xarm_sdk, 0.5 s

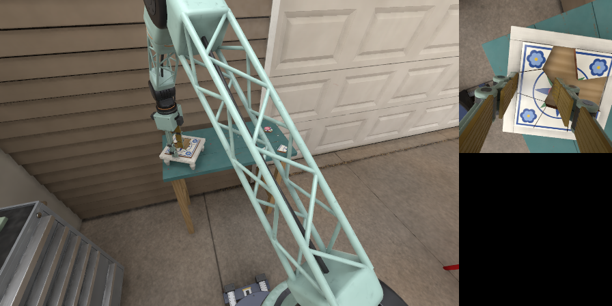R 854 268 112, 0 0 -100, 89 -46 0, 63. Camera 60 189 800, 70 -18 -69, -26 -97 0
arm.set_servo_cartesian([853.9, 268.0, 112.0, 180.0, 0.0, 62.4])
arm.set_gripper_position(304)

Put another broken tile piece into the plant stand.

arm.set_servo_cartesian([849.2, 188.8, 155.5, 180.1, 0.1, 53.5])
